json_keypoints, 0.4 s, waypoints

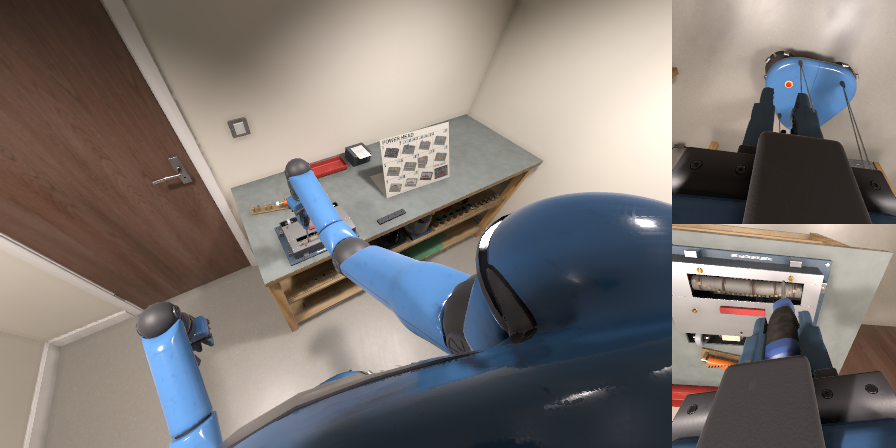R 659 -191 1065, 0 1 -100, -28 96 1, 30. L 411 231 1003, 1 0 -100, 0 -100 0, 22. Base. Head -27 52. Camera 98 -34 1763, 55 -28 -79, -45 -89 0
{"right": {"points": [659.5, -191.7, 1184.8, 666.0, -215.0, 1064.7, 652.3, -167.2, 1064.9]}, "left": {"points": [410.2, 230.7, 1123.2, 410.9, 209.7, 1003.2, 411.0, 251.4, 1003.2]}, "base": [0.0, 0.0, 0.000], "head": [-0.471, 0.907]}

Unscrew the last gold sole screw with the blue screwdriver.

{"right": {"points": [656.0, -176.8, 1175.5, 658.4, -185.8, 1055.4, 652.9, -166.5, 1055.5]}, "left": {"points": [410.3, 230.7, 1123.2, 410.9, 209.7, 1003.2, 410.9, 251.4, 1003.2]}, "base": [0.2, 0.0, 0.000]}
